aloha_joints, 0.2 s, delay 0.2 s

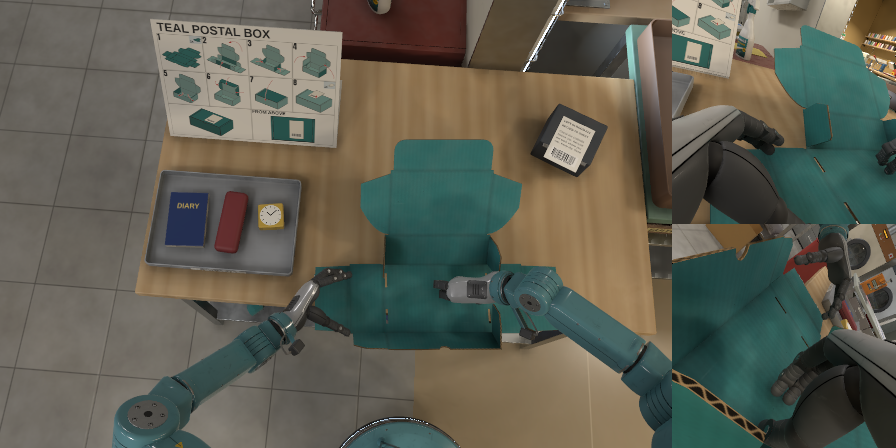R joints 60 24 -76 80 77 -45 -52, 503 -23 19, 26 3 -96, -3 100 3, 26, tips 15 26 124, 21 66 125, 4 68 126. L joints 66 63 -111 95 64 21 73, 454 211 40, 5 -86 -50, -100 -6 0, 96, tips 15 13 123, 21 -106 124, 4 -107 125. Torso joints 365. Base. Camera 237 221 1249, 31 2 -95, 7 -100 0
[1.145, 1.098, -1.938, 1.660, 1.108, 0.361, 1.275, 1.00, 0.015, 0.013, 0.123, 0.021, -0.106, 0.124, 0.004, -0.107, 0.125, 1.039, 0.426, -1.319, 1.399, 1.344, -0.793, -0.899, 0.28, 0.015, 0.026, 0.124, 0.021, 0.066, 0.125, 0.004, 0.068, 0.126, 0.365, 0.000, 0.000, 0.000]

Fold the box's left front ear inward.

[0.979, 1.086, -1.789, 1.746, 1.342, 0.306, 0.956, 1.00, 0.015, 0.012, 0.123, 0.021, -0.107, 0.124, 0.004, -0.107, 0.125, 1.031, 0.411, -1.332, 1.368, 1.329, -0.791, -0.900, 0.37, 0.015, 0.026, 0.124, 0.023, 0.083, 0.127, 0.004, 0.068, 0.126, 0.363, 0.000, 0.000, 0.000]
